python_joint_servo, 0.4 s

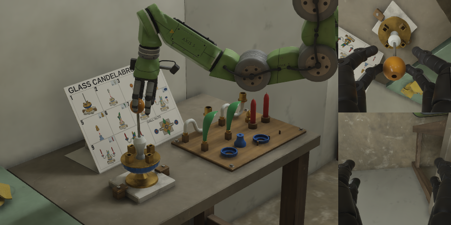R joints 36 -14 55 77 75 -164 -48, 390 -424 975, 0 0 -100, 6 100 0, 126, tips 18 -74 147, 18 74 147, -18 74 147, -18 -74 147. L joints 35 -6 70 58 61 -151 -23, 461 464 1056, 11 10 -99, -64 77 1, 55, tips 18 36 147, 18 -35 146, -18 -26 149, -18 26 148. Torso joints 796. Base. Camera -709 1431 1692, 68 -62 -40, -68 -73 -3
right.servo_j([0.636, -0.245, 0.959, 1.346, 1.305, -2.868, -0.846])
right.gripper.move(0.126)
right.move_thumb(0.018, -0.074, 0.147)
right.move_index(0.018, 0.074, 0.147)
right.move_middle(-0.018, 0.074, 0.147)
right.move_ring(-0.018, -0.074, 0.147)
left.servo_j([0.603, -0.105, 1.230, 1.005, 1.068, -2.629, -0.407])
left.gripper.move(0.055)
left.move_thumb(0.018, 0.036, 0.147)
left.move_index(0.018, -0.035, 0.146)
left.move_middle(-0.018, -0.026, 0.149)
left.move_ring(-0.018, 0.026, 0.148)
torso.move(0.796)
base.move(0.000, 0.000, 0.000)

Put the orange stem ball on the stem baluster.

left.servo_j([0.603, -0.105, 1.182, 1.037, 1.036, -2.590, -0.438])
left.move_index(0.018, -0.036, 0.146)
left.move_middle(-0.018, -0.013, 0.146)
left.move_ring(-0.018, 0.014, 0.146)
